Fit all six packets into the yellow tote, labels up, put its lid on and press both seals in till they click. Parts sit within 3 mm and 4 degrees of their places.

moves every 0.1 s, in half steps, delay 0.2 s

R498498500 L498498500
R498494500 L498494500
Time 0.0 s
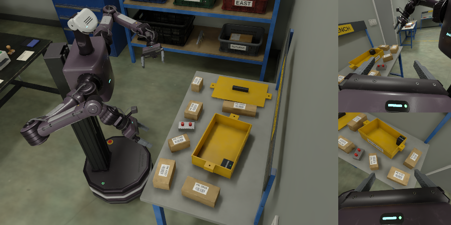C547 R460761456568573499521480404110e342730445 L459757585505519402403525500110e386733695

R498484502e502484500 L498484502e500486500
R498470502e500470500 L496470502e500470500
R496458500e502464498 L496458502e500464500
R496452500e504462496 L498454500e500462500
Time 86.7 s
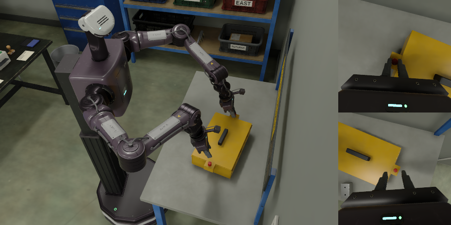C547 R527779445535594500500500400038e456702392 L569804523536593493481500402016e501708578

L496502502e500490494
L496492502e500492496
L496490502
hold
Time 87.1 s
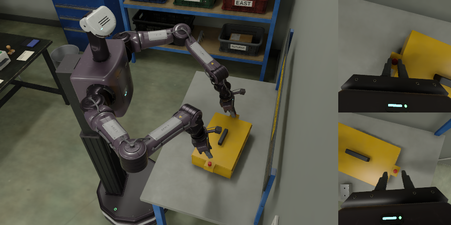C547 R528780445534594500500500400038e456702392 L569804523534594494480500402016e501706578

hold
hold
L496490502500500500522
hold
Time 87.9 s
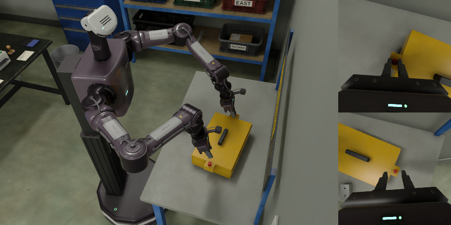C547 R528780445534594500500500400038e455701391 L569803523533594494480500402016e501706579

L498500502
L498480502
L498454502
L496424502
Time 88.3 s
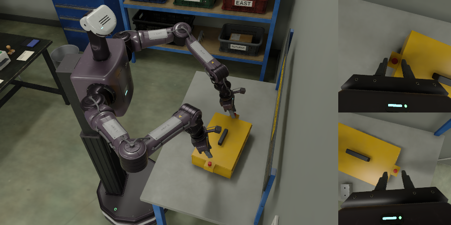C547 R528780445535594500500500400038e455701391 L569802523534594494480500402038e501705579

L492402502
L478396507
L459406512
L435440522
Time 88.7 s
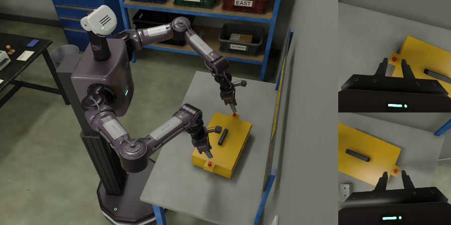C547 R528780445534594500500500400038e455701391 L569790523534594493480500402038e499698582

L418476528e477484551
L429502522e482492537
L453510513e491504522
L478510507e498506508
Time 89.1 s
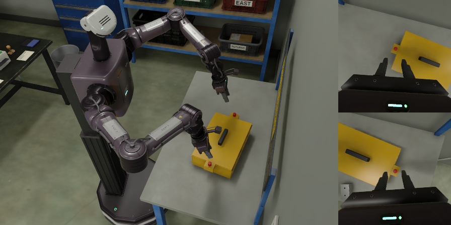C547 R528780445534594500500500400038e455702391 L556773527534594494480500402038e495690593

hold
hold
hold
L496498502
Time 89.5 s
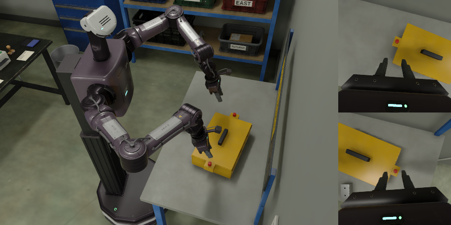C547 R528780445534594500500500400038e455702391 L550775528534594494480500402038e493691596

hold
hold
hold
hold
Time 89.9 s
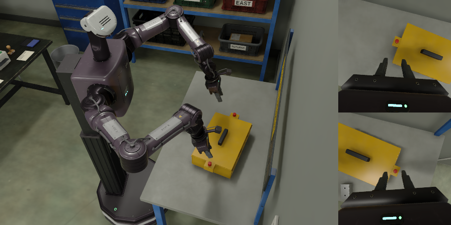C547 R528780445534594500500500400038e455702391 L550775528534594494480500402038e493690596

hold
hold
hold
hold
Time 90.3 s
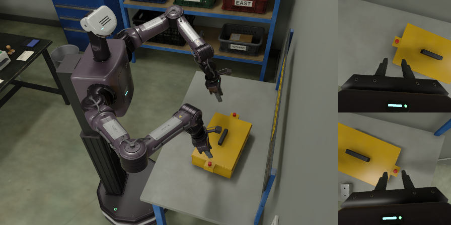C547 R528780445534594500500500400038e455702391 L550775528534594494480500402038e493690596

hold
hold
hold
hold
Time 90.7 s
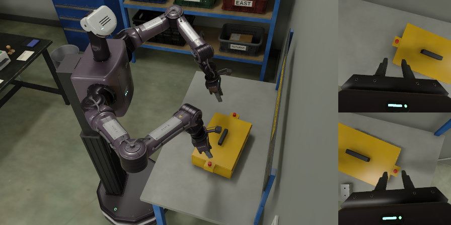C547 R528780445534594500500500400038e455702391 L550775528534594494480500402038e493690596

done
